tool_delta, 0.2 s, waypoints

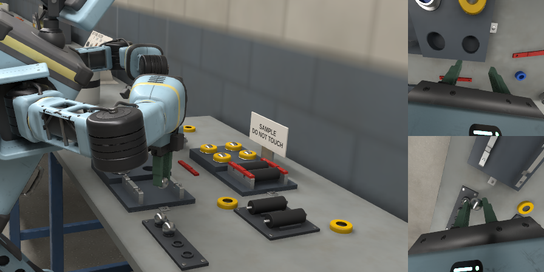R -72 459 1201, -1 100 -1, 41 1 91, 29. L -135 471 1586, -1 100 -2, -31 1 95, 61. Base. Camera 564, 2 28 96, 100 -6 0

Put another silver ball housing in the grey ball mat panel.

R544545499500501500472 L459546500500499500501 B500500500
